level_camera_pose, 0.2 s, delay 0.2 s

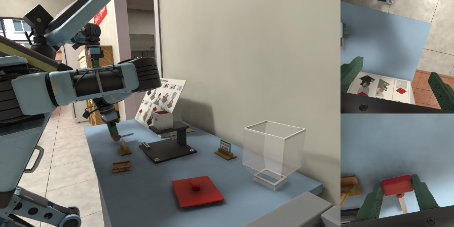R -265 302 839, 15 99 9, -54 0 84, 47. L -386 23 1043, 0 100 0, -45 0 89, 110. Base. Camera 338, -1 24 97, 100 4 0
R434575460515599509446500584047 L404506511500600500455500589110 B500500500

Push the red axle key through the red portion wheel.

R442561458515599509447500585037
